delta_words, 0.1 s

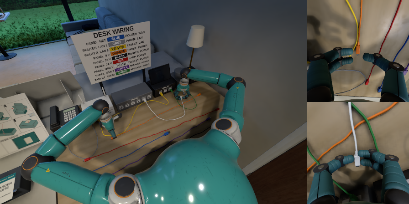R 205 752 754, 0 100 -1, -100 0 2, 10, tips 0 -16 130, 12 8 131, -12 13 131. L -249 703 422, 1 100 1, 52 0 -85, 20, tips 0 19 129, 12 -18 130, -12 -18 131. Base. Camera 754, -1 72 69, 100 1 0

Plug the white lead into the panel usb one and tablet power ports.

R right 0 close 9t500509496i500495496m500493497 L right 0 open 1t500499501i500500500m500500500 B500500500
